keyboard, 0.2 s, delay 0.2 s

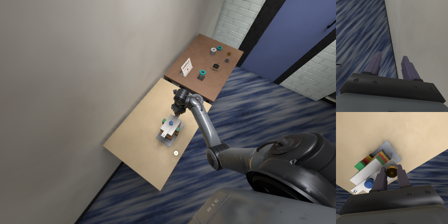R 72 818 372, 0 100 0, 87 0 49, 29. L -674 602 -452, -51 76 -41, -62 0 78, 54. Base. Head -41 65. Camera 1020, 0 91 42, 100 0 0

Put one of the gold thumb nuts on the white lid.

R> f1 x29
